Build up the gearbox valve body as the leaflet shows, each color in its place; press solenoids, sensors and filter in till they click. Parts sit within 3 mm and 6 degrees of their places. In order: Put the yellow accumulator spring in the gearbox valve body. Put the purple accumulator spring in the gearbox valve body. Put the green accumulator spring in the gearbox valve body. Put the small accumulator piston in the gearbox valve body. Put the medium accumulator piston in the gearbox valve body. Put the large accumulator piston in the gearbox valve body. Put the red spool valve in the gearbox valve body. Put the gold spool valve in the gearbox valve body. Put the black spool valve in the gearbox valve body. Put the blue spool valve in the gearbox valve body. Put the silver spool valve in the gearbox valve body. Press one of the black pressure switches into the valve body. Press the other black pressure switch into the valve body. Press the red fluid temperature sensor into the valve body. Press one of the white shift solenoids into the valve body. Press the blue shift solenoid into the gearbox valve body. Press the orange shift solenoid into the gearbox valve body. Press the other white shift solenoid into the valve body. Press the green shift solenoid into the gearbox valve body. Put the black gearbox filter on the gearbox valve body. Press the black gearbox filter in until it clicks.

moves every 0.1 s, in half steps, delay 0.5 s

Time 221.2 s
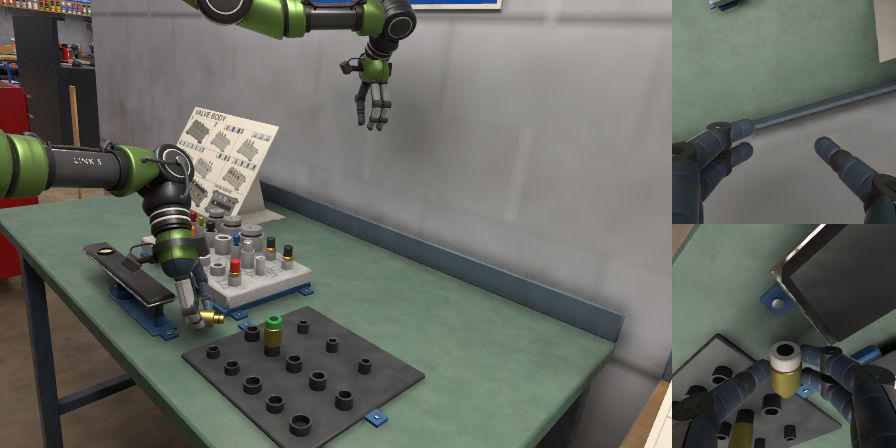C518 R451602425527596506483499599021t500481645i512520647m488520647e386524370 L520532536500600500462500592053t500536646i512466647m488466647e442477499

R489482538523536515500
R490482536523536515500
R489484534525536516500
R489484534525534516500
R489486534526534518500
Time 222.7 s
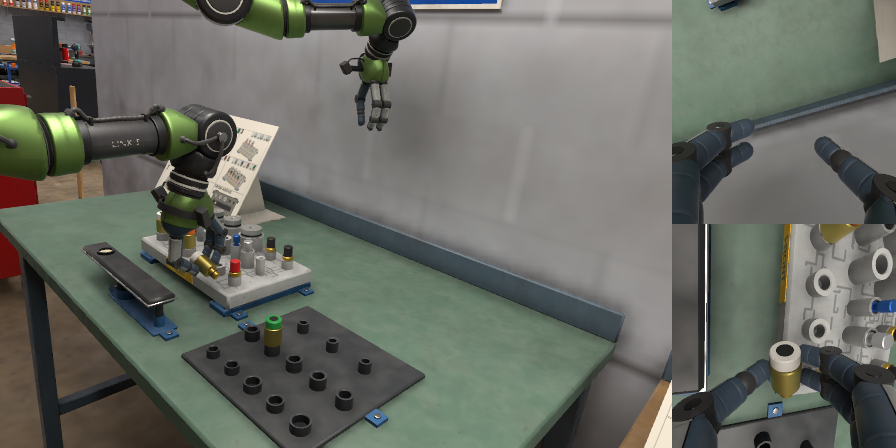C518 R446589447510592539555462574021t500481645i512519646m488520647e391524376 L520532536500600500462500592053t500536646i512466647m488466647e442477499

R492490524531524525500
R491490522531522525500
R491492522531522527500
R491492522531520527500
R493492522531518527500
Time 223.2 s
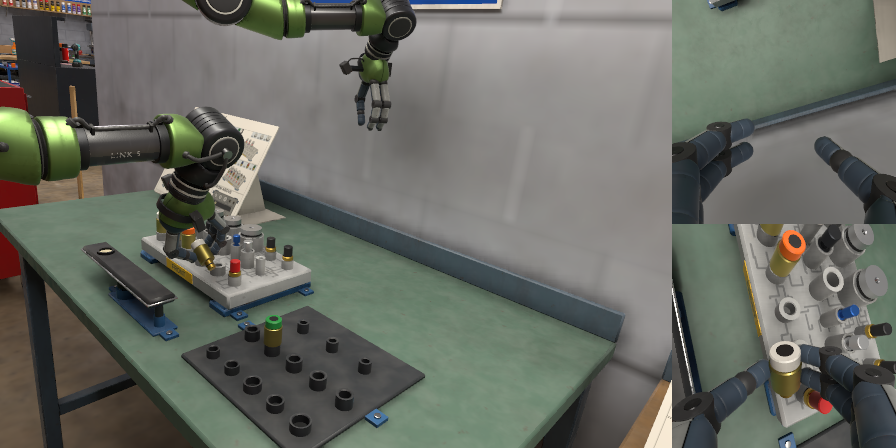C518 R444586454506583555576460552021t500481645i512519646m488520647e390524374 L520532536500600500462500592053t500536646i512466647m488466647e442477499

R493492522531518527500
R493494522533516526500
R495494521534514528500
R495496521534512528500
R495498521534512528500
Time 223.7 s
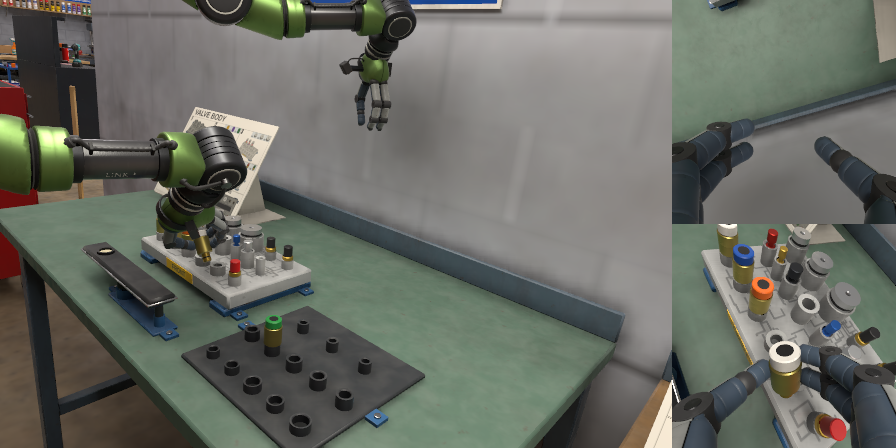C518 R443584460502569572590468529021t500481645i512519646m488520647e389524374 L520532536500600500462500592053t500536646i512466647m488466647e442477499

R494500519533510526500
R496502518531508525500
R497506514527506520500
R497510510521504516500
R498508505512504510500
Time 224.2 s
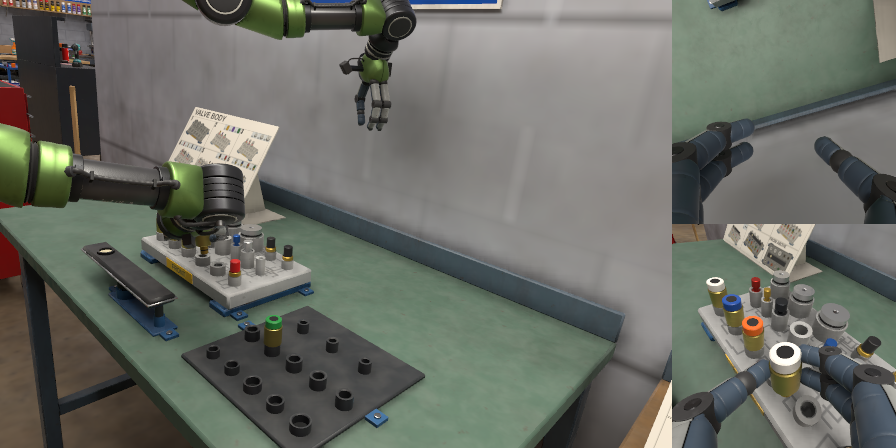C518 R442583465498550587598482512021t500481645i512519646m488520647e391524374 L520532536500600500462500592053t500536646i512466647m488466647e442477499

hold
Rt500515494m500485494
hold
hold
R497500499495500498500t500521490i500483493m500481492
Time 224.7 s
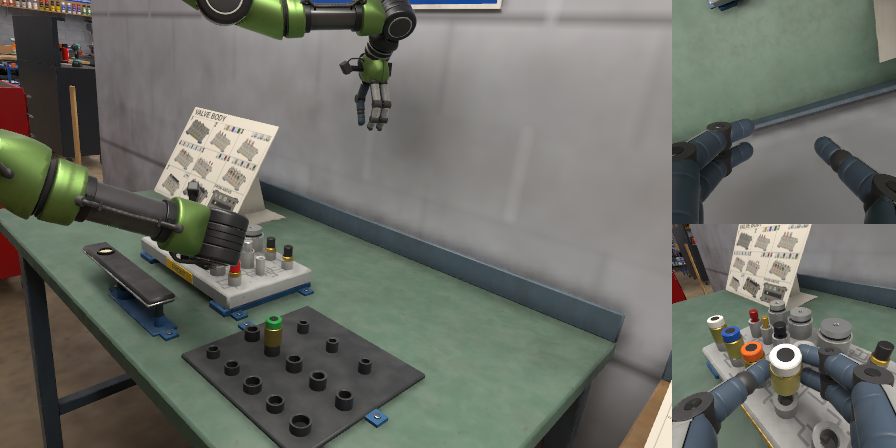C518 R441583469497530595600498504020t500482645i512519646m488520647e396524377 L520532536500600500462500592053t500536646i512466647m488466647e442477499

R496502501485504493500t500523490i500482493m500480492
R494504502477506489500m500479492
R493504503474508486500i500481493
R493502503479508489500
R494502502
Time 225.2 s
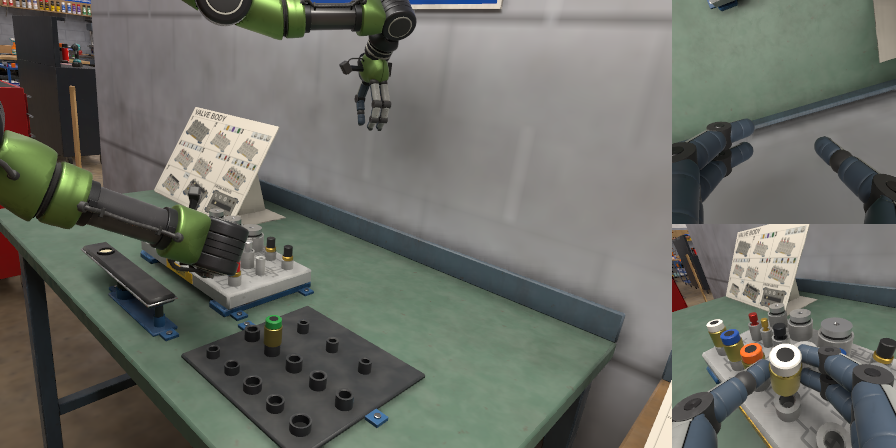C518 R441584470497527596600500503020t500481645i512518646m488520646e397524378 L520532536500600500462500592053t500536646i512466647m488466647e442477499

R496504500495502498500
R499508498
R499512498
R499512498
R499512498
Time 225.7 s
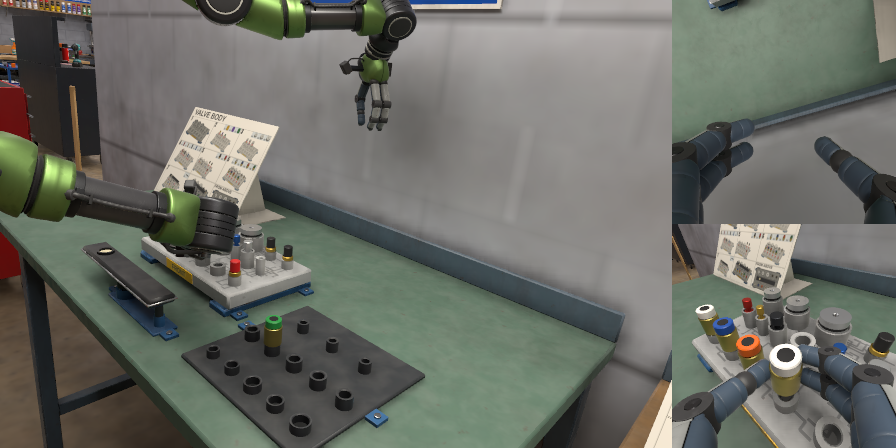C518 R441585470503541591600493499020t500482645i512518646m488520646e391524375 L520532536500600500462500592053t500536646i512466647m488466647e442477499

R497512499
R497512499
R497512499
R497514499
R499512498
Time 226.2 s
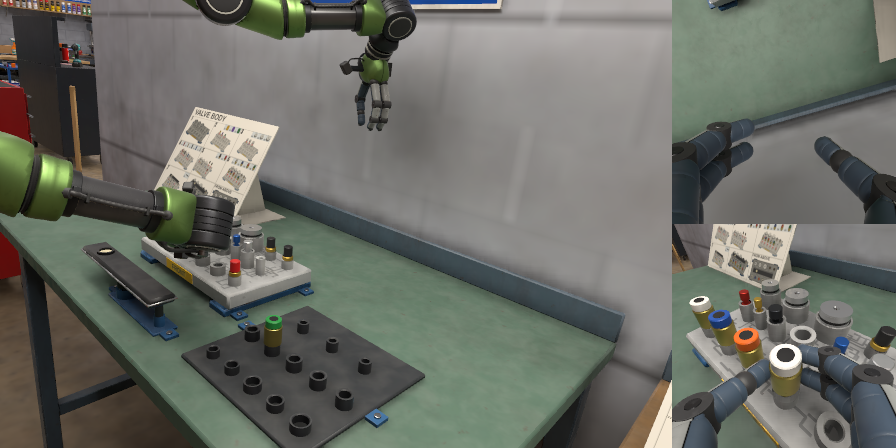C518 R440588470504543590600493499020t500482645i512518646m488520646e391524375 L520533536500600500462500592053t500536646i512466647m488466647e442477499

R497516499
R497520499
R497522497
Rt500523489m500480493
R497514499
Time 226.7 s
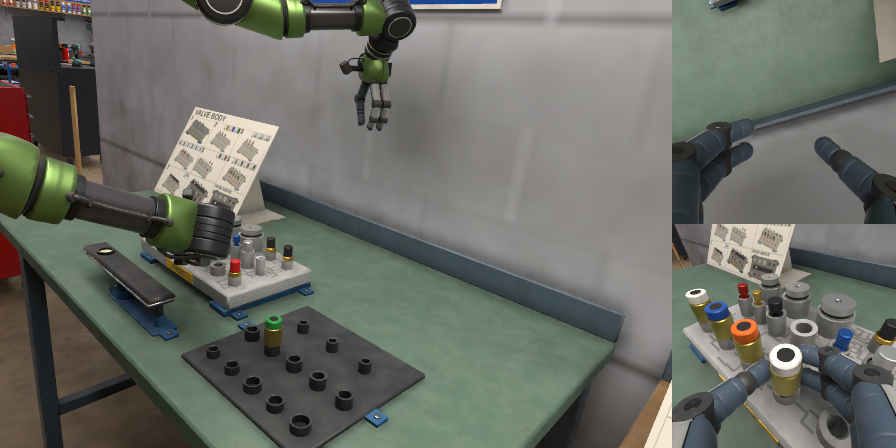C518 R440590470504543590600492499020t500482645i512518646m488519646e393524376 L520532536500600500462500592053t500536646i512466647m488466647e442477499

R497510499
R497504499
R497500499
R497496499
R497494499
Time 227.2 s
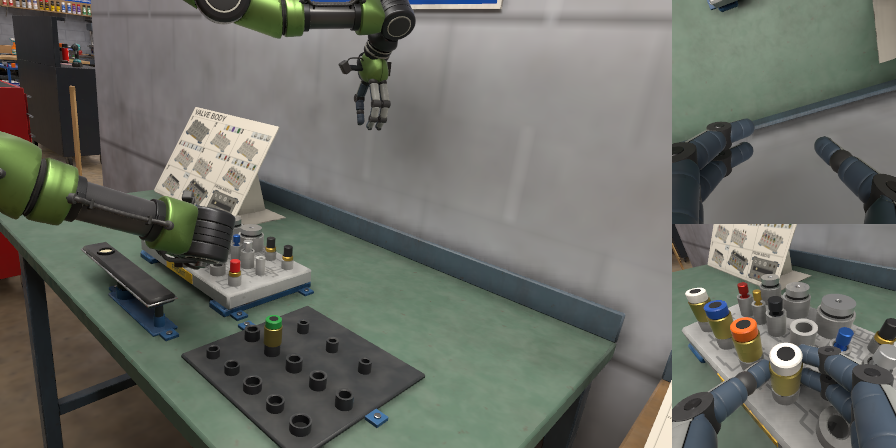C518 R440591470504541591600492499019t500482644i512518646m488519646e394524377 L520532536500600500462500592053t500536646i512466647m488466647e442476499

R497494499
hold
hold
R497498499500500500500
hold
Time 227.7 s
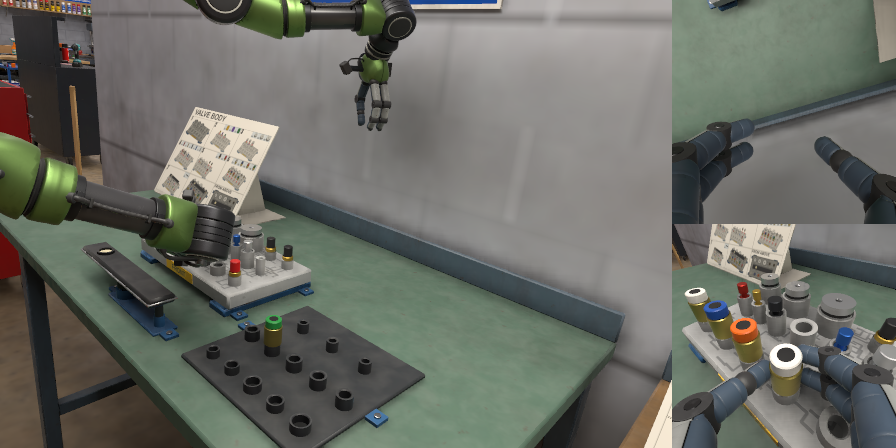C518 R440591470504543590600492499019t500482644i512518646m488520646e393524376 L520533536500600500462500592053t500536646i512466647m488466647e442476499

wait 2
Rt500521490i500483493m500482493
Rt500510497i500492498m500491498
Rt500499500i500501500m500501500
Rt500498500i500502500m500502500
Rt500497500i500503500m500503500
Rt500497500i500503500m500503500
Rt500493500i500506500m500506500
Rm500504500
Rt500495501i500504500
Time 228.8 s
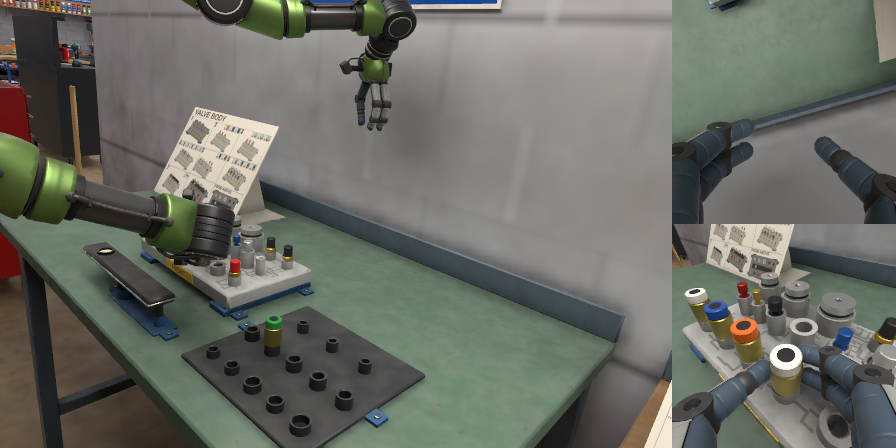C518 R440590470504543590600493499023t500480645i512520647m488522647e393524376 L520532536500600500462500592053t500536646i512466647m488466647e442477499

hold
Rt500500501i500499500m500499500
R497480499i500499500
R499452498
R499432498
R499426496
R502442493495498493500
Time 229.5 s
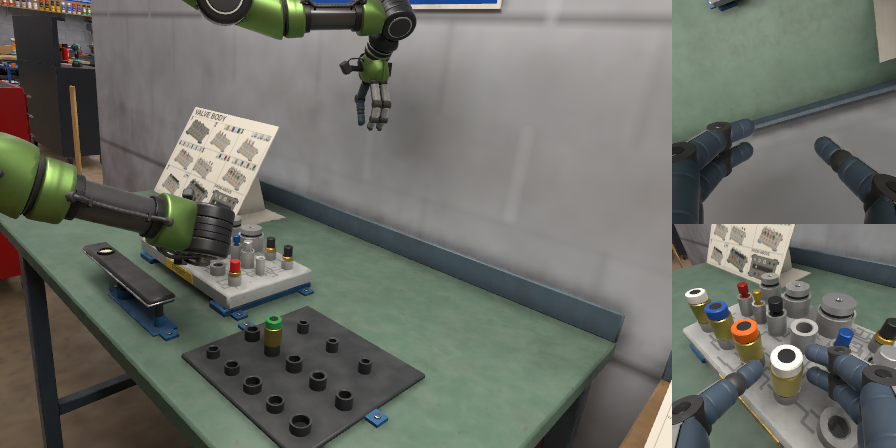C518 R440590470504543590600493499037t500472645i512527647m488527647e393524376 L520532536500600500462500592053t500536646i512466647m488466647e442477499

R508464486491494486500
R516486481483490478500
R520498473478486474500
R523504470474482469500
R524504467472480470500
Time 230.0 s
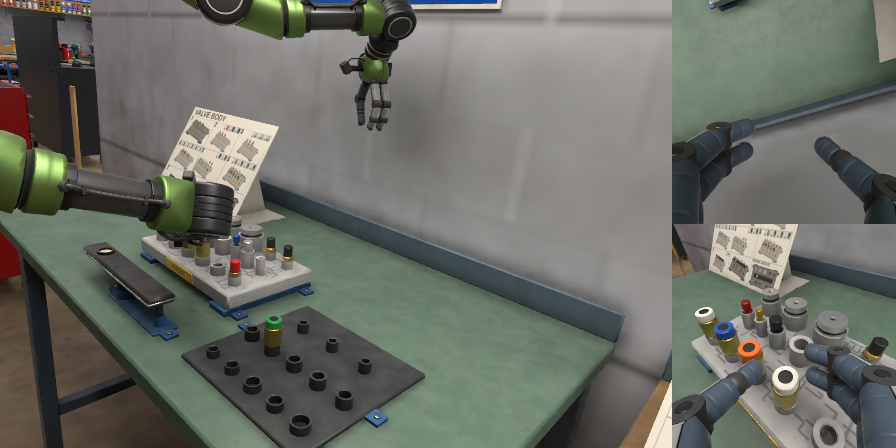C518 R440581470505544590600493499036t500473646i512526647m488526647e389524373 L520532536500600500462500592053t500536646i512466647m488466647e442477499

R524506467472480470500
R526508467472480470500
R526508467472478470500
R525508465472476470500
R525508465472474472500
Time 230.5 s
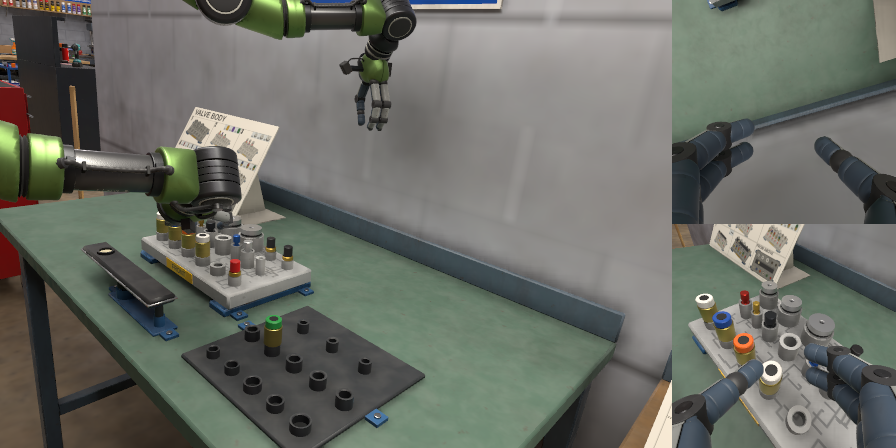C518 R444577466505554584597478508036t500473646i512526647m488526647e388524373 L520532536500600500462500592053t500536646i512466647m488466647e442477499

R526510462471474474500
R529510463471474474500
R528510462472472476500
R526510462472472476500
R528508460473470478500
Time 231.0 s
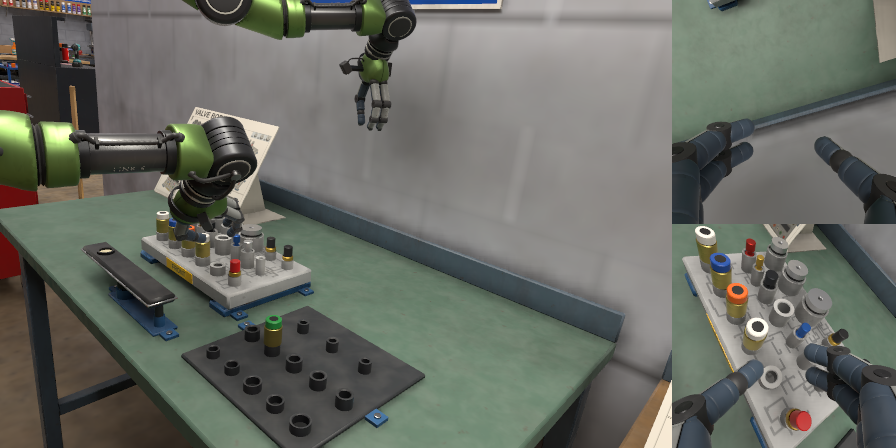C518 R450580458506569572587461530036t500473646i512526647m488526647e391524374 L520532536500600500462500592053t500536646i512466647m488466647e442477499

R528508460473468478500
R529508457473468480500
R530508459474468482500
R531506456472466483500
R530506455473466485500
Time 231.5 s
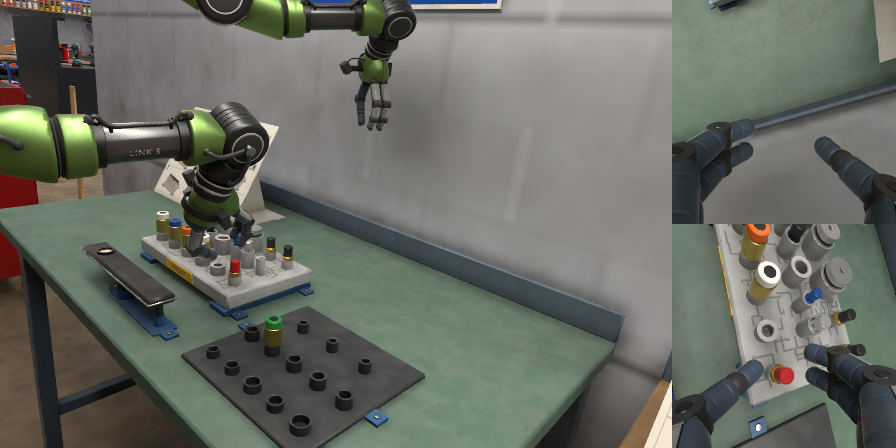C518 R456582450507581558570455555036t500473646i512526647m488526647e394524377 L520532536500600500462500592053t500536646i512466647m488466647e442477499

R532506454474464486500
R534506453474464488500
R533506451474464488500
R534504449473464491500
R533504447474462493500
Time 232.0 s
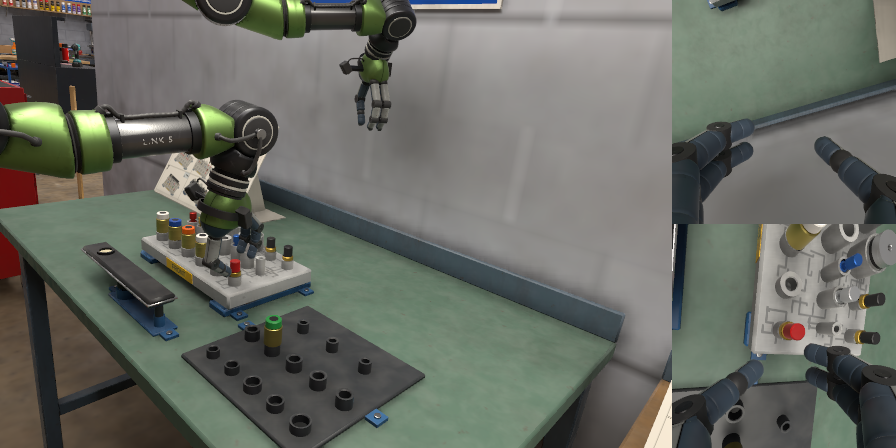C518 R463584441507590543547459578035t500473646i512526647m488526647e397524379 L520532536500600500462500592053t500536646i512466647m488466647e442477499

R535502446474462495500
R537502444475462496500
R538502441476462498500
R536506442477464502500
R530510450482470503500
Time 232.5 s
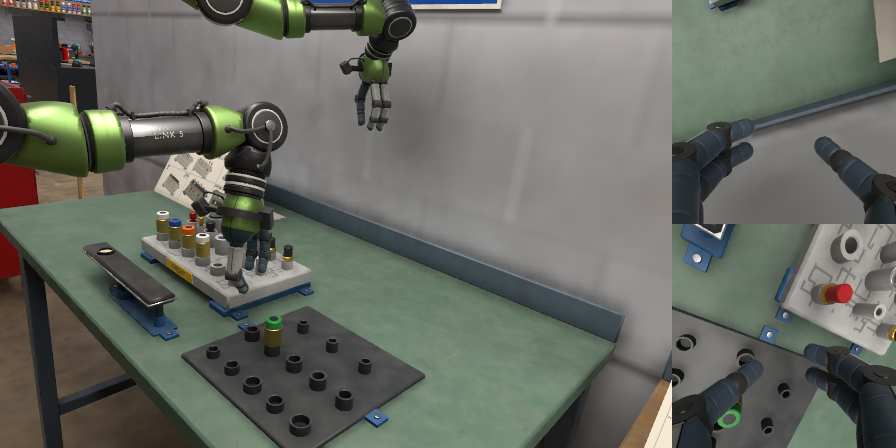C518 R471586430506596527520473594035t500473646i512526647m488526647e400523381 L520532536500600500462500592053t500536646i512466647m488466647e442477499

R524516461486478503500
R514514475492486501500
hold
R500502496497498499500
hold
